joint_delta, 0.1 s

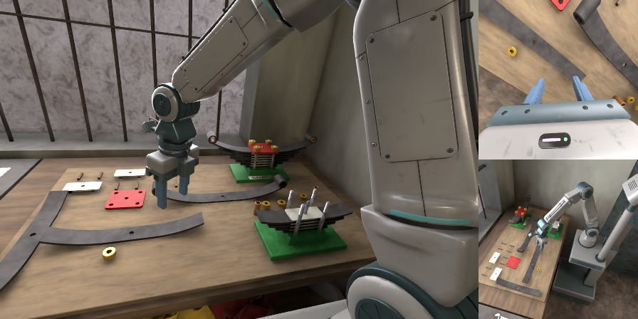R joints -12 21 28 115 -13 43 3, 427 261 135, 5 5 -100, 70 -71 0, 57. Torso joints 495. Base. Camera -32 256 462, 86 -27 -44, -25 -96 11

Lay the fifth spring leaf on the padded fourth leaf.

R410559467427478518643500 B500500500
